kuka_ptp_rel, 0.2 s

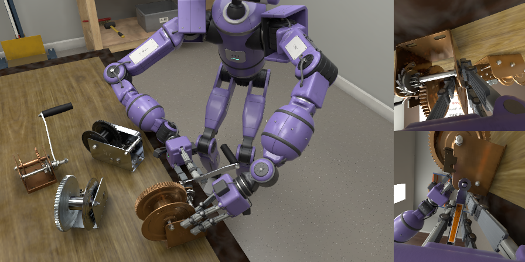R joints 75 59 -65 106 -62 -26 34, 690 26 77, 73 69 0, 0 0 -100, 21. L joints 130 53 -130 64 -143 -27 -107, 861 74 89, 51 -68 -53, 80 60 0, 19. Torso joints 293. Camera 1415 275 907, -73 -25 -64, -32 95 1

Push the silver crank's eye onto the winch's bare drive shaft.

R: PTP_REL {A1 0.31, A2 -0.43, A3 0.00, A4 -0.57, A5 0.16, A6 0.21, A7 -0.08}
R: GRIP(0.0)
L: PTP_REL {A1 -0.03, A2 -0.02, A3 0.00, A4 -0.06, A5 0.00, A6 -0.04, A7 0.01}
L: GRIP(0.0)
